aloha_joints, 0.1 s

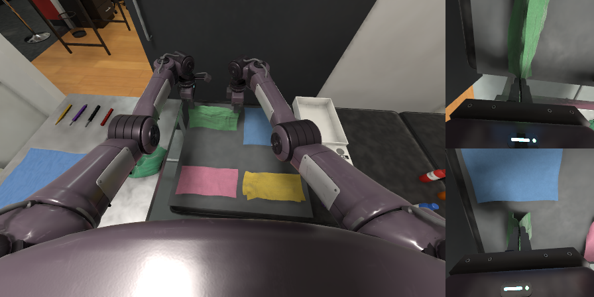R joints 62 -10 -5 28 -39 -91 -38, 672 -53 118, 0 0 -100, -100 3 0, 2. L joints 64 -2 -1 26 -36 -90 127, 696 153 118, 0 0 -100, -100 3 0, 2. Torso joints 665. Base. Camera 126 1 663, 52 1 -85, 1 -100 0
[1.113, -0.039, -0.025, 0.452, -0.633, -1.562, 2.221, 0.02, 1.079, -0.182, -0.086, 0.496, -0.674, -1.582, -0.670, 0.02, 0.665, 0.000, 0.000, 0.000]

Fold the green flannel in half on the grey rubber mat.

[1.109, -0.036, -0.037, 0.442, -0.630, -1.545, 2.221, 0.00, 1.077, -0.178, -0.100, 0.482, -0.667, -1.561, -0.674, 0.00, 0.690, 0.000, 0.000, 0.001]
